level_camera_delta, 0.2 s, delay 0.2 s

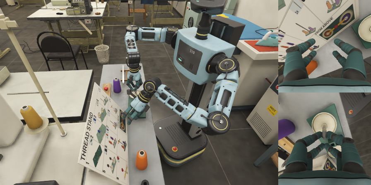R -26 658 805, 1 100 0, 91 -1 -41, 7, tips 18 -12 130, 19 11 131, -19 5 130, -19 -6 130. L -40 624 522, -46 88 -11, 51 37 78, 46, tips 19 31 131, 19 -31 131, -19 -31 131, -19 31 131. Base. Camera 754, 0 66 76, 100 -1 0

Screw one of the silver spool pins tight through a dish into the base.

R488501514501617500493t500512495i500479490m500484492r500515492 L500500500500500500500t500500500i500500500m500500500r500500500 B500500500
